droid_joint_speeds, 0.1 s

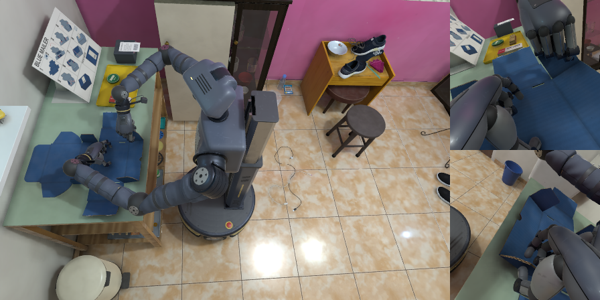R joints 70 49 -79 107 102 -63 -39, 438 -106 49, -9 -1 -100, -2 100 -1, 7, tips 18 31 107, 18 62 107, 6 44 71, -10 39 62, -22 40 56. L joints 53 8 -40 58 87 -87 -49, 543 -21 17, -36 -21 -91, -9 98 -19, 48, tips 16 -2 114, 14 -85 118, 6 -44 74, -10 -40 66, -21 -39 59. Torso joints 604. Base. Camera 88 562 1184, -8 -47 -88, -100 1 8

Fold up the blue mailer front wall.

[0.43, 0.05, -0.03, 0.11, 0.28, -0.16, 0.18, 0.87, 0.000, 0.000, 0.000, 0.000, 0.000, 0.000, 0.000, -0.004, 0.019, 0.000, 0.000, 0.000, 0.000, 0.000, 0.000, 0.00, 0.00, 0.00, 0.00, 0.00, 0.00, 0.01, 0.48, 0.000, 0.000, 0.000, 0.000, 0.000, 0.000, 0.000, 0.000, 0.000, 0.000, 0.000, 0.000, 0.000, 0.000, 0.000, -0.004, 0.000, 0.000, 0.00]
